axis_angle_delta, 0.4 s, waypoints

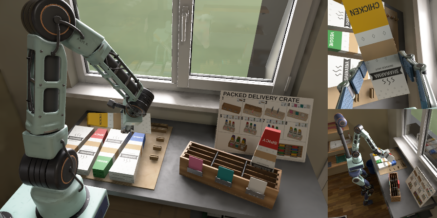R 441 -38 237, 52 47 -72, 72 22 66, 74. Base. Camera -342 -384 846, 82 18 -55, 21 -98 -1

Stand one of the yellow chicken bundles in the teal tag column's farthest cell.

position: -1.2 -9.6 3.0; rotation: 0.60 -0.02 -0.80 23.9; gripper: 7.1
base: 0.0 0.0 0.0
